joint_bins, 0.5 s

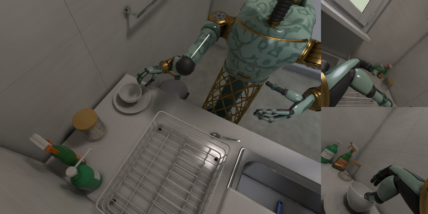R joints 83 4 -34 128 27 107 64, 332 -403 102, 68 -31 -67, 45 -54 71, 28, tips 12 19 105, 18 59 106, 4 60 105. L joints 133 75 58 138 63 12 -46, 366 59 354, 1 -99 -11, -99 -3 14, 81, tips 13 10 103, 18 -89 104, 3 -89 105. Torso joints 693. Camera 735 -46 751, -43 -28 -86, -51 86 -2

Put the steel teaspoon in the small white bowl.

129 128 127 131 127 129 129 102 128 124 129 127 135 130 128 122 124 128 128 128 128 128 128 128 255 128 128 128 128 128 128 128 128 128 128
